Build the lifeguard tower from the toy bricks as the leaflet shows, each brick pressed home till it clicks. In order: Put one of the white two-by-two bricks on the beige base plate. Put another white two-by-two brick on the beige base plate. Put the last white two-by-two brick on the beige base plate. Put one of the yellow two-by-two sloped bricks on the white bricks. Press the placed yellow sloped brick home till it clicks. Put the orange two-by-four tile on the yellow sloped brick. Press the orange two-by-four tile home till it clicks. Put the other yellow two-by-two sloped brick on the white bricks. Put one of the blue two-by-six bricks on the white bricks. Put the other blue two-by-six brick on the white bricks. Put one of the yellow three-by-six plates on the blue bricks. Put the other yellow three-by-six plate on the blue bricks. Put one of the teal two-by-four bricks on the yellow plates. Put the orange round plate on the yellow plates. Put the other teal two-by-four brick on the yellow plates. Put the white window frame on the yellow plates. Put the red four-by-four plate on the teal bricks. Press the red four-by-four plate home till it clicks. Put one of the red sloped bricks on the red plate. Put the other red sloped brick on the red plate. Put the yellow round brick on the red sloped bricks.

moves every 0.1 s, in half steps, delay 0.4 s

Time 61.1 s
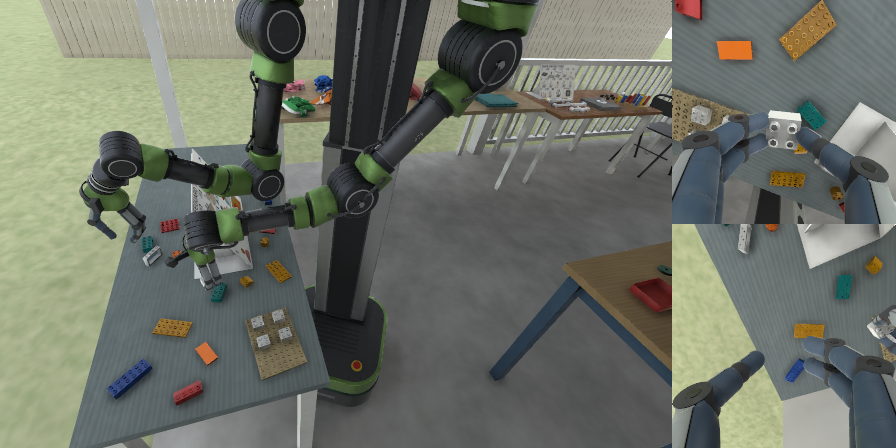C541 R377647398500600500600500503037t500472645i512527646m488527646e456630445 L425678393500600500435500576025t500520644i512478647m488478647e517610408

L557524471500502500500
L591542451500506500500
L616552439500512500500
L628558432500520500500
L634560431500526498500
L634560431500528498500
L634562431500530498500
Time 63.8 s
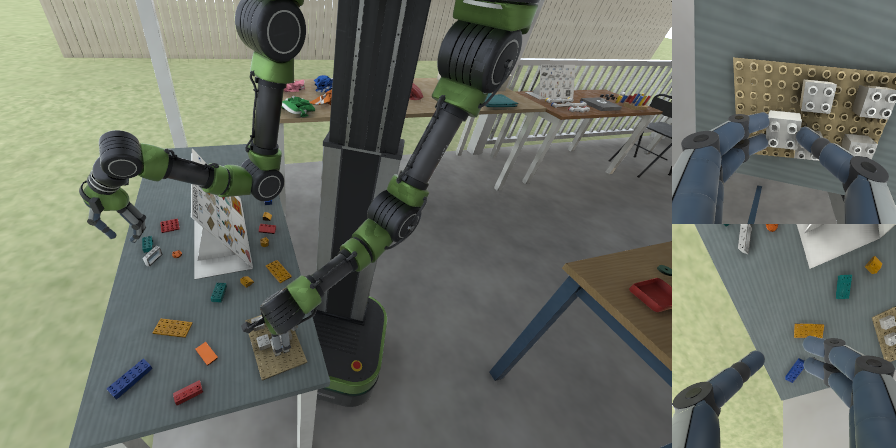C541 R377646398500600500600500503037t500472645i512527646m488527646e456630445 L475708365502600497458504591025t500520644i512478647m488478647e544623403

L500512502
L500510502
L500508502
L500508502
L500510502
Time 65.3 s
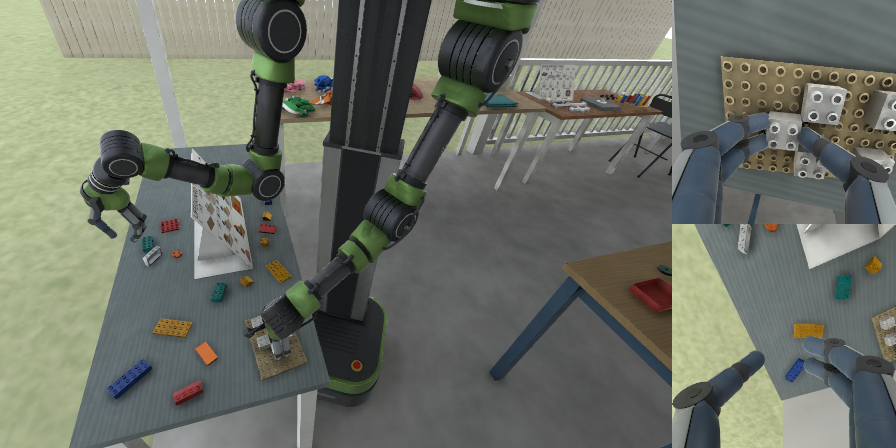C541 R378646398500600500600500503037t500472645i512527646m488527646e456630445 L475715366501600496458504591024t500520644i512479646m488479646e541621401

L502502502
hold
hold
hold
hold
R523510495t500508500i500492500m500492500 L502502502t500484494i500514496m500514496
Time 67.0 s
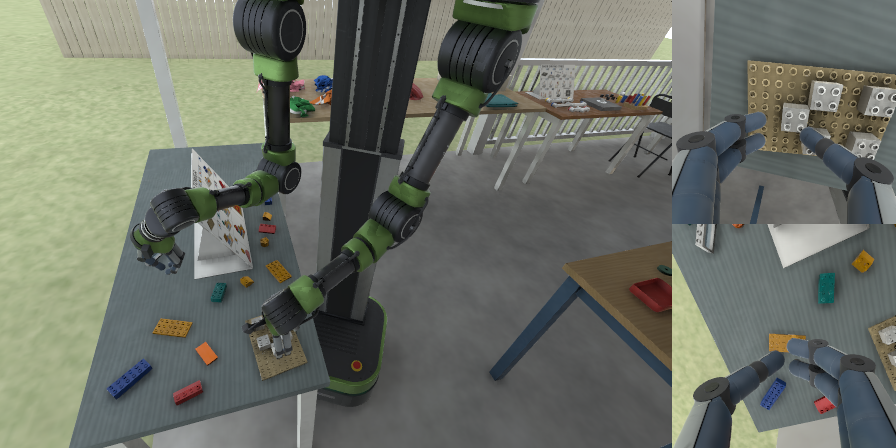C541 R403669391491598516600509503000t500495640i512509643m488509643e467631455 L477703361501600496458504591033t500525644i512474647m488474647e545623403

R593606612507500503500 Lt500501500
R588606611504500501500
R575596596
R558580577502500500500
R535554547
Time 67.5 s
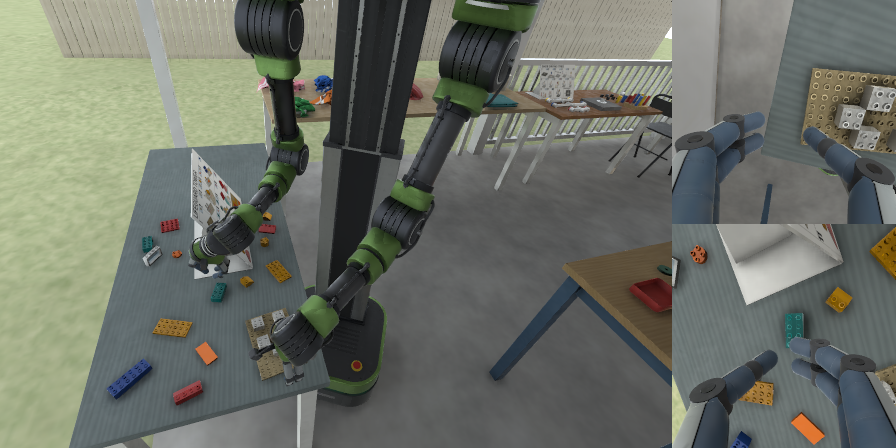C541 R424690409484595526599515505012t500485645i512514646m488514646e473628476 L485698343501600496458504591037t500528646i512473647m488473647e545620394

R518530527
hold
hold
hold
hold
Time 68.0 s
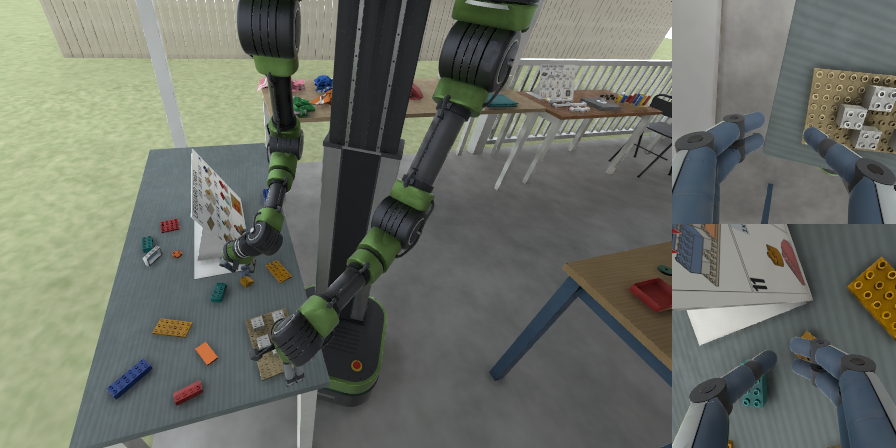C541 R436705425483595528599516506013t500485646i512514646m488514646e469624490 L485697343501600496458504591037t500528645i512473647m488473647e545620393

R500512502500496500500
R502522502500494500500
R502528502
R502526502
R500520500
R502516500
R514510499
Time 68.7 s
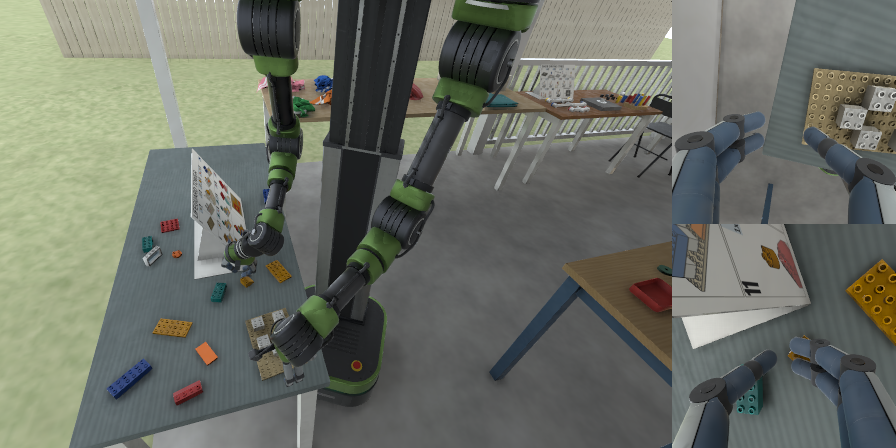C541 R436707426483595528599515507013t500485646i512514646m488514646e469623490 L485697343501600496458504591037t500528645i512473647m488473647e545620393

R530506497
R546506496m500501501
R558504495m500503502
R564504494
R567504495500500500500
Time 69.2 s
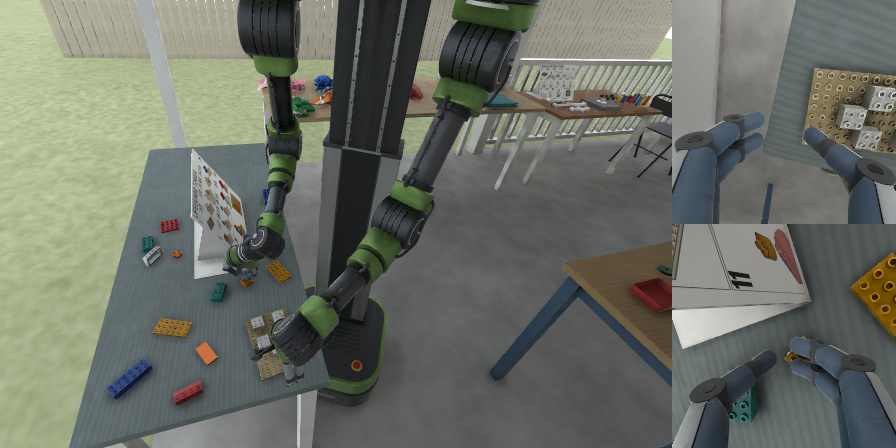C541 R437711426483595528598515508012t500485646i512514646m488513646e468624489 L485697343501600496458504591037t500528645i512473647m488473647e545620393

R562502494m500501500
R554502496
R538496498
R522492499
R510480500
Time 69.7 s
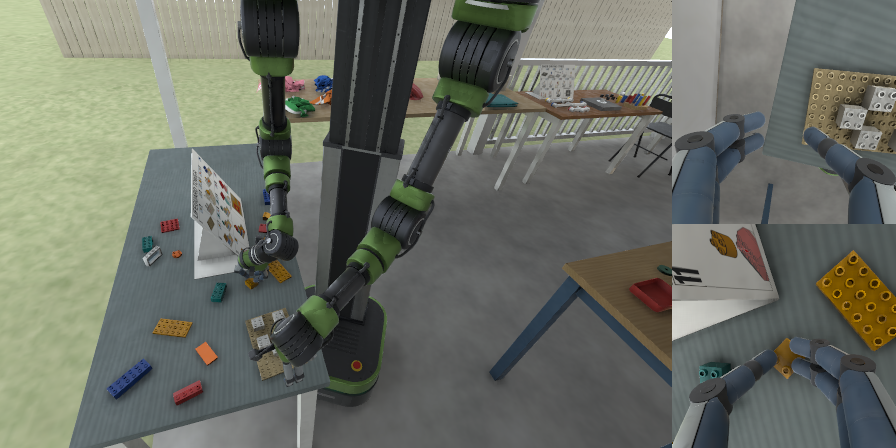C541 R447711424482595527598516508013t500485646i512514646m488515647e459624487 L485697343502600496458504591037t500528645i512473647m488473647e545620393

R504470501
R500454502
R500446502
R500458502
R500476502
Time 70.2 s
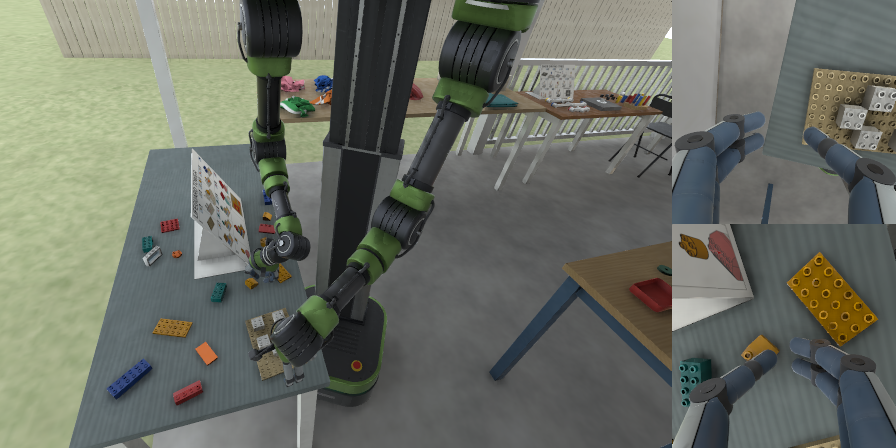C541 R454710423482595527598516508013t500485646i512514646m488515647e455625484 L485697343501600496458504591037t500528645i512473647m488473647e545620393

hold
R500498500
hold
hold
hold
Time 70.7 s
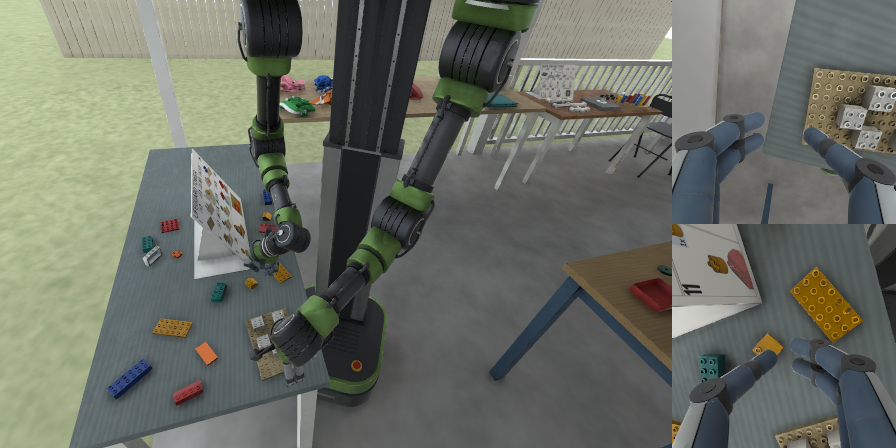C541 R454702424483595527598516508013t500485646i512514646m488515647e454624487 L485697343501600496458504591037t500528645i512473647m488473647e545620393

hold
R500502500
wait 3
R508518480493516497500t500492500i500509500m500508500 L510466500
R516530462486536493500t500483500i500517500m500517500 L522432497500494500500
R511530450475564489500t500480500i500520500m500520500 L557406489500468500500
R499520457465586489500 L591404484502438502500
R470514484457598493500 L616412480504410501500
R448514516456600497500 L627420480505392503500
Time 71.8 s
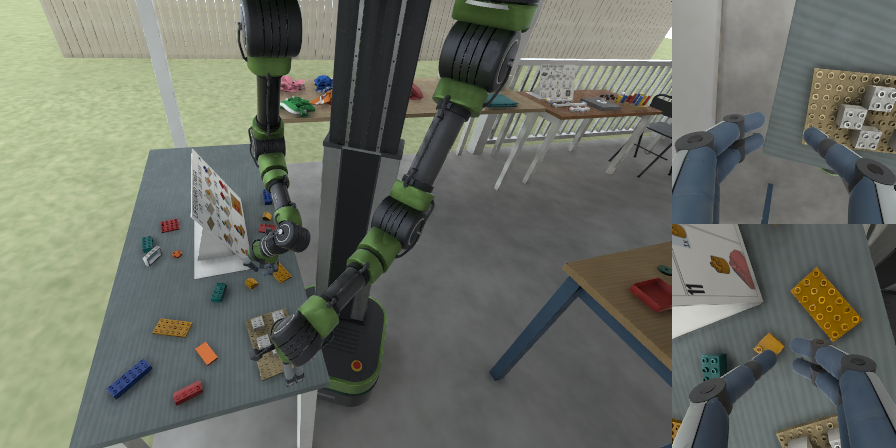C541 R454702423483595527599515507016t500483646i512516646m488516647e455624486 L485697343502600496458504591037t500528645i512473647m488473647e545620393

R437522541465578500500 L629426481505382503500
R441530548478552501500 L629430481503380505500
R459526538 L619436484503396503500
L605446485501420504500
R490508510498504502500 L571464488500450502500
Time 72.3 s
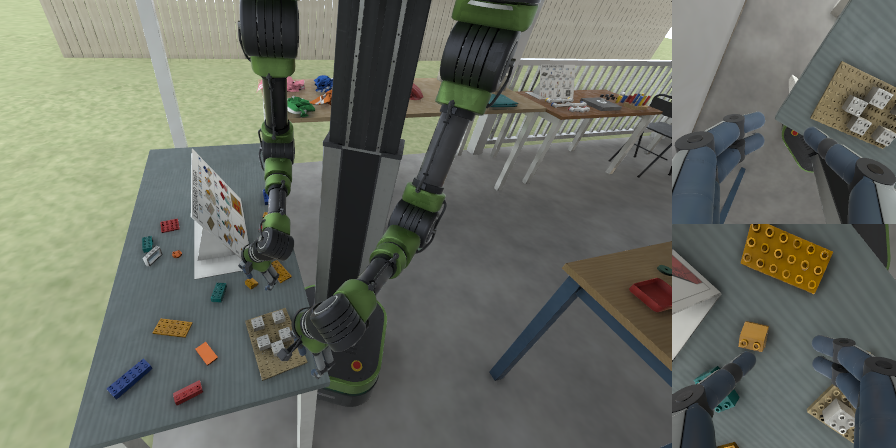C541 R453706416499600510589505454055t500463646i512535646m488536647e464625485 L501679339502600498427503568037t500528645i512473647m488473647e558626402

L540482495
R498504502 L516494498
hold
hold
hold
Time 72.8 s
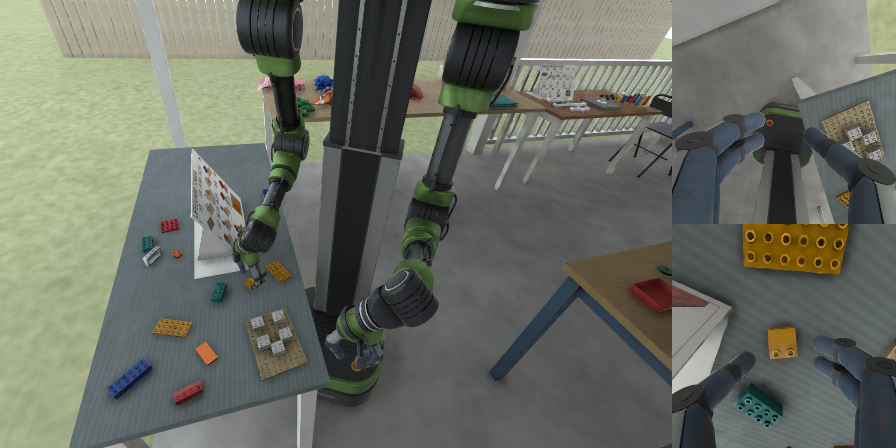C541 R445710423500600500576500435056t500463646i512536646m488536647e473623490 L522667336499600500401499510037t500528645i512473647m488473647e568630413

R502514500t500504500i500496500m500496500
R502526500t500505500i500495500m500495500
R502534500t500505500m500495500
R500534500t500505500i500495500m500495500
R500526500t500505500i500495500m500494500
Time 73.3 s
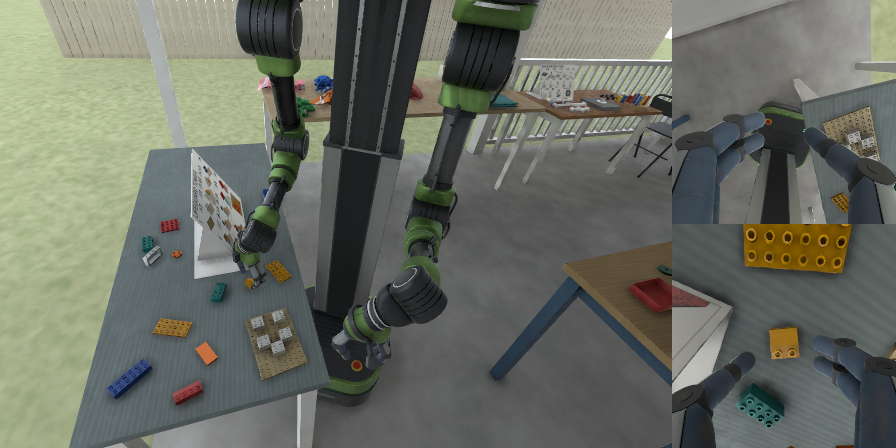C541 R445710423500600500575500434056t500463646i512536646m488536647e473623490 L524666335500600500400500506037t500528645i512473647m488473647e569630414

R500518500t500505500i500495500m500494500
Rt500505500i500495500m500494500
R500506500t500505500i500495500m500494500
Rt500505500i500495500m500494500
Rt500505500i500496500m500494500
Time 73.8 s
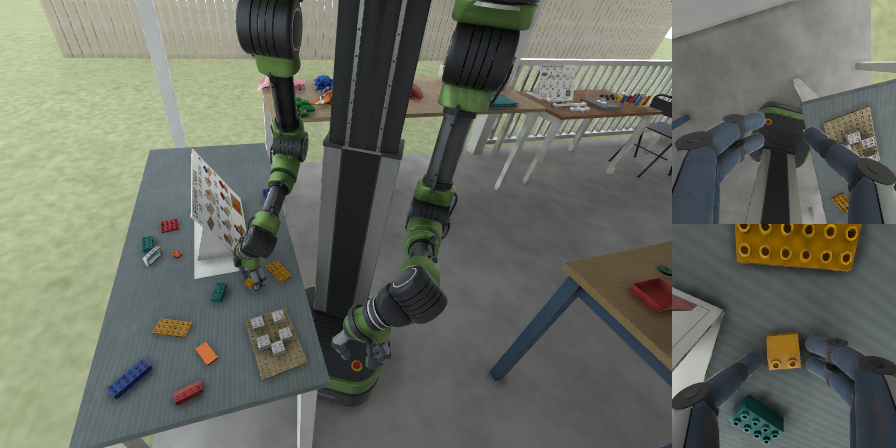C541 R445715423500600500575500434040t500471646i512528646m488528647e472624488 L524666335500600500400500506037t500528645i512473647m488473647e569630414

Rt500501500i500495501m500499500
R502498500t500505498i500497499m500495498
R510480498t500514495i500491497m500489496
R523458493500502500500t500521491i500486494m500484494
R550438476496518499500t500522491i500485494m500483494
R576434456491536498500i500484495m500482494
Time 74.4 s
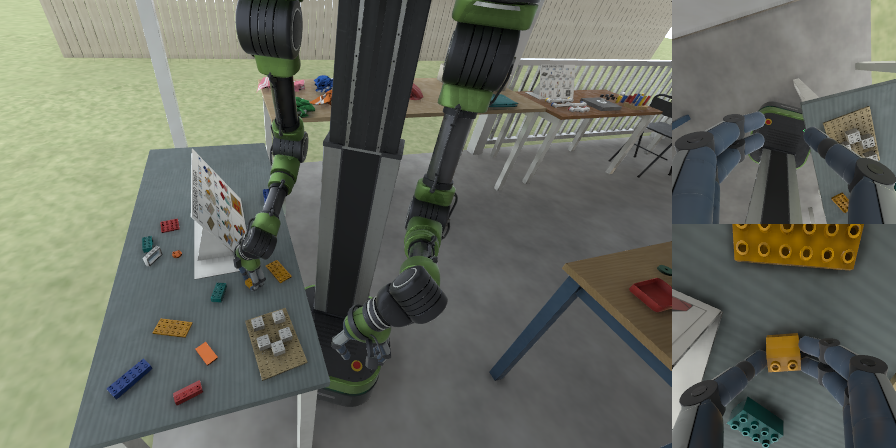C541 R445716423500600500575500434029t500476646i512522647m488522647e472624488 L524666335500600500400500506037t500528645i512473647m488473647e569630414

R587448423480556492500t500520492i500484494
R586470397469570489500
R571486388466586485500
R558496395467600483500
R543500410477610481500
